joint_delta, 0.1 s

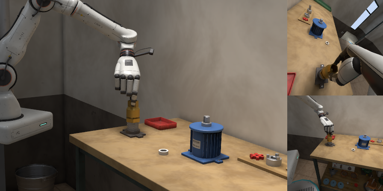R joints -48 23 97 -63 90 94, 514 309 150, 0 -1 -100, 53 -85 0, 19, tips 22 37 176, 22 93 178, 10 62 98, -14 57 88, -30 57 79. Torso joints 498. Base. Camera 1475 -1475 585, -44 87 -20, 89 46 2

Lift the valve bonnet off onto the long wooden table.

R506409626500282424485t500519495i503479494m500500496r500501496l500501497 B500500500
